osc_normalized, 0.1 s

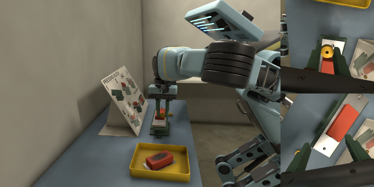R 469 82 937, -1 30 -95, 61 75 23, 72. L 463 235 923, 0 1 -100, 100 -3 0, 25. Base. Camera 387 916 1229, 23 -93 -30, -97 -23 -3

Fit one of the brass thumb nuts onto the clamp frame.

[-0.017, -0.081, -0.008, -0.059, -0.051, 0.218, -0.31, 0.020, -0.008, -0.036, -0.007, 0.002, -0.001, 0.66, 0.000, 0.000, 0.000]
